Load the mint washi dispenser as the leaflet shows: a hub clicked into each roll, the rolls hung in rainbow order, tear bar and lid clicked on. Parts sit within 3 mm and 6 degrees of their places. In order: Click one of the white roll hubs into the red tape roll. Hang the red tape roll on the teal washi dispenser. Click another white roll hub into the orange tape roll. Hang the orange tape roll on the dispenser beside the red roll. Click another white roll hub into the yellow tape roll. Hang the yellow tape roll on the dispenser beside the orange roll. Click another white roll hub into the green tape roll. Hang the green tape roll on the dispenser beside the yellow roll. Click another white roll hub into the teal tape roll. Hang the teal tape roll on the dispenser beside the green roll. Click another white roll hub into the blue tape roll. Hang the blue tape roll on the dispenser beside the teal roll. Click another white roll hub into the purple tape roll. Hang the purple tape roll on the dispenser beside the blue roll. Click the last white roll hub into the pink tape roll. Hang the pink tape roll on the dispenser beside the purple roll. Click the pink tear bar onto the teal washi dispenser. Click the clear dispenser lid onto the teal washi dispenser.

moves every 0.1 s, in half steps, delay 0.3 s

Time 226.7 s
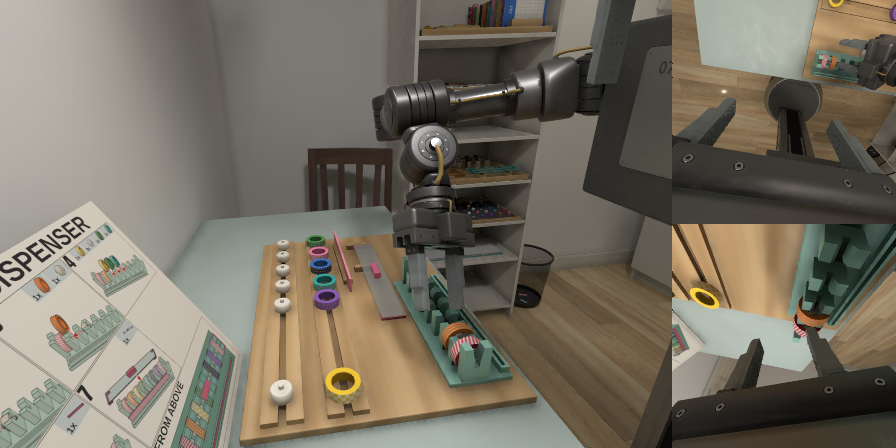C522 R531573349499583445587528541052e531519448 L556503314500600500494500600110e595425261

R420486475499432570500
R420492475500430572500
R420500475499430570500
R422506474499432570500
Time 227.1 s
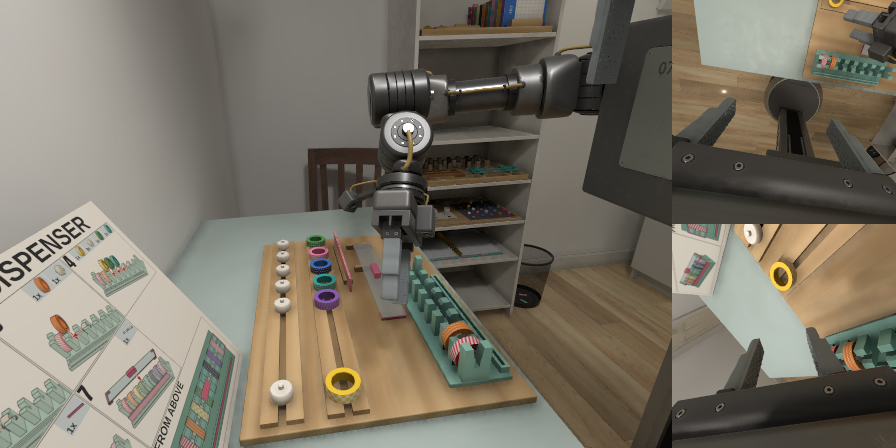C522 R513566343485579440524562575052e530512446 L555503314500600500494500600110e595425261

R425512475499432570500
R426518477497430571500
R428526478497430571500e498508474
R436536479499432570500
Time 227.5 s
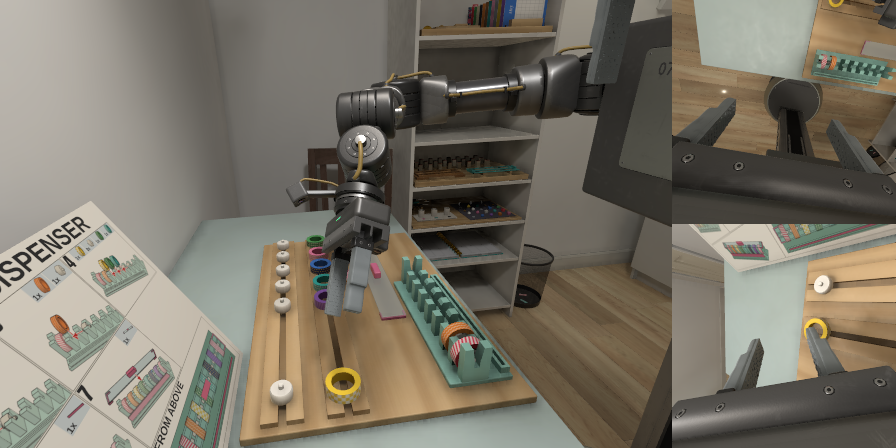C522 R496566338481570431453556569052e530513445 L555503314500600500494500600110e595425261

R450540485499442561500
R468544489498452550500
R484534495498470532500
R495522498498486514500
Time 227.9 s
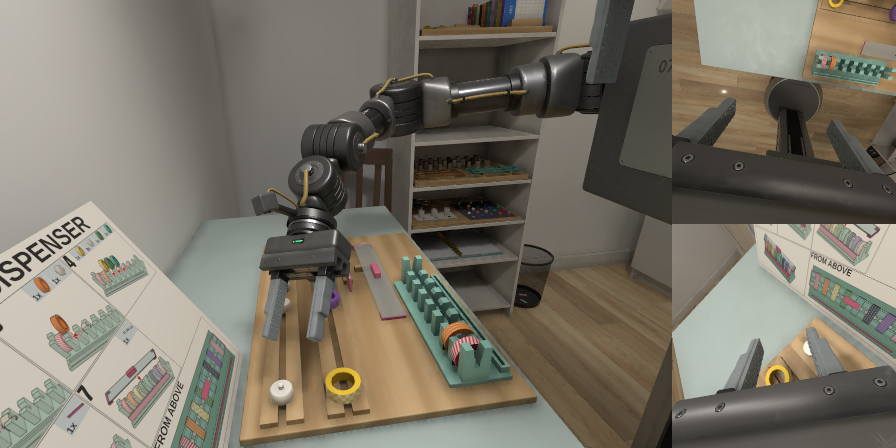C522 R482572333486560422407519531052e529514438 L555503314500600500494500600110e595425261

R498510501
hold
R500502500
hold
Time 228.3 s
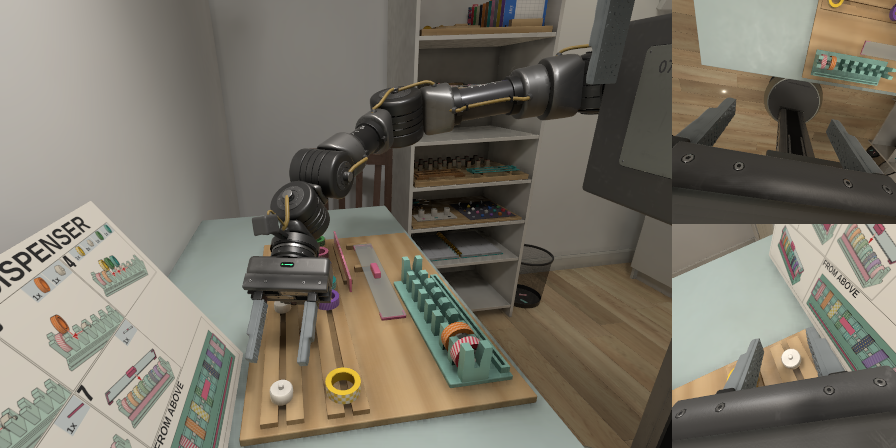C522 R478578332490557419401500512052e529518432 L555503314500600500494500600110e595425261

R500502500500500500464
R500510500
R500520500
R500530500
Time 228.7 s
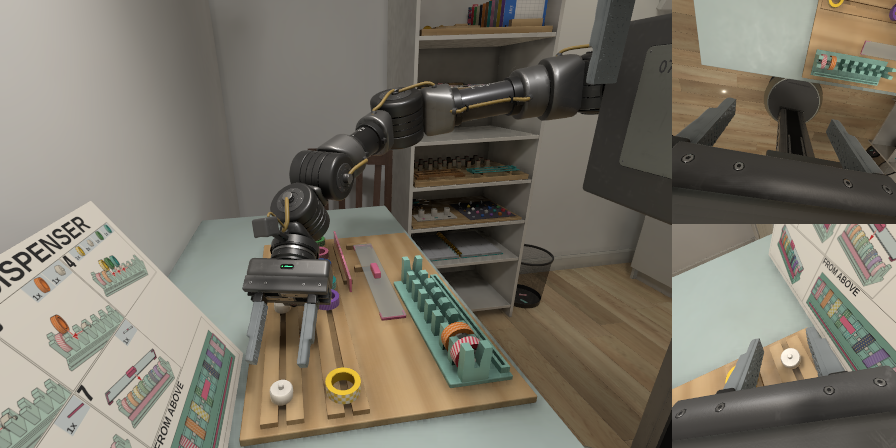C522 R478578332490557419401500512052e529518432 L555503314500600500494500600110e595425261

R502532499
R500528500
R500520500
R500512500
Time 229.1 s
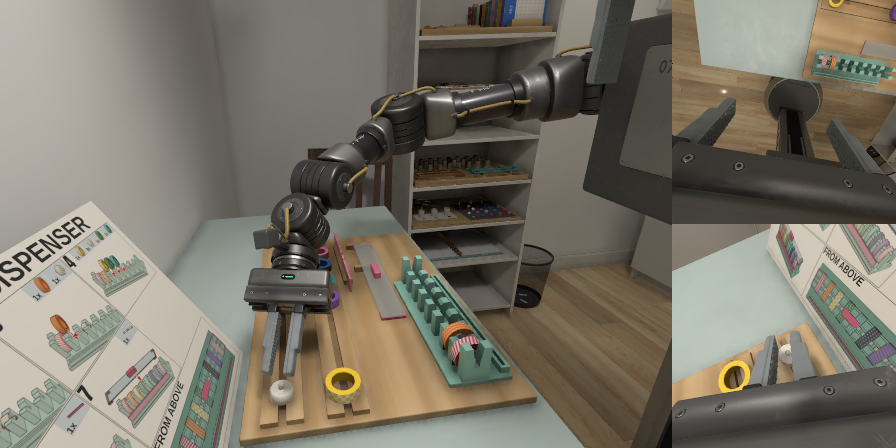C522 R478583332490557418401500512016e529521431 L555503314500600500494500600110e595425261

R500506500
hold
R500502500500502500484
hold
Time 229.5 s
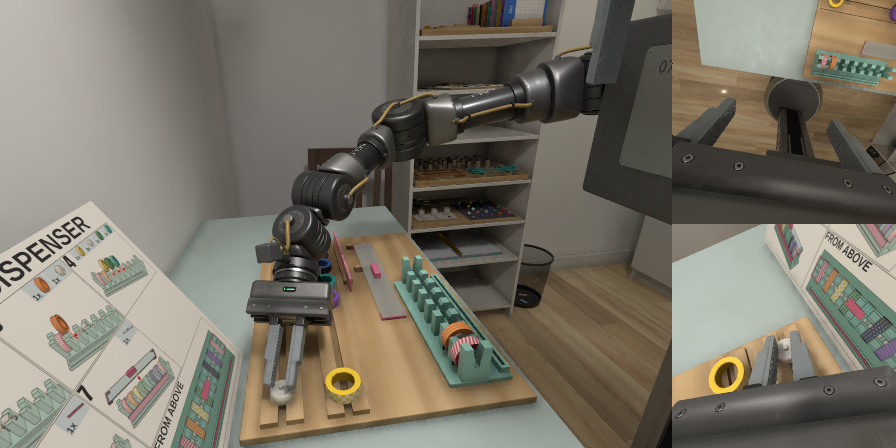C522 R478587332490557418401500512016e530524430 L555503314500600500494500600110e595425261

hold
hold
hold
hold
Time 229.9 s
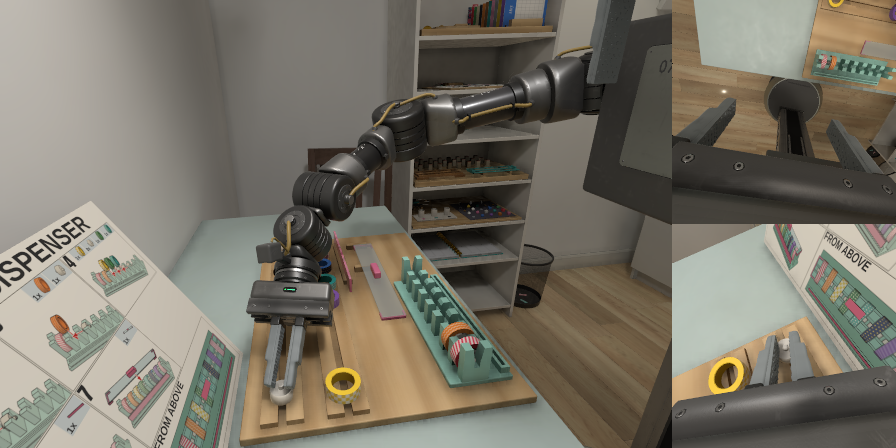C522 R478587332489557418401500513007e530524430 L556503314500600500494500600110e595425261

R501500502
R504486503
R513472507
R541460520
R570460532
R580474538500498500500
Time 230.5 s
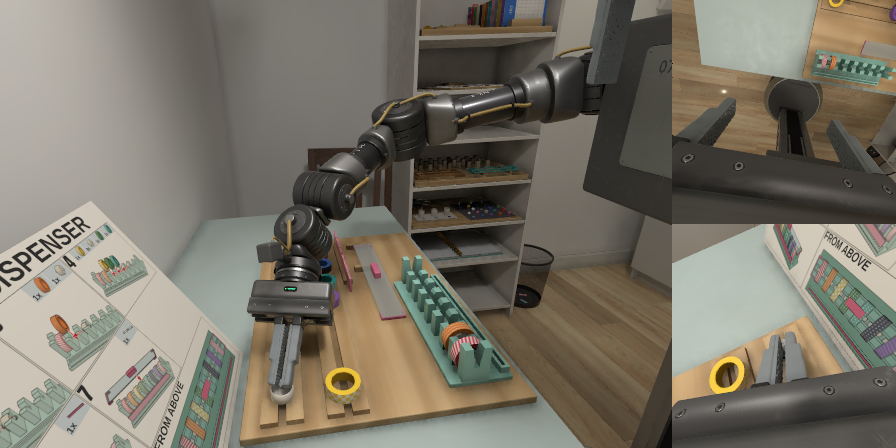C522 R478586332489557419401500513006e530523431 L555503314500600500494500600110e595425261

R574490537
R553502525
R532508515
R514506506
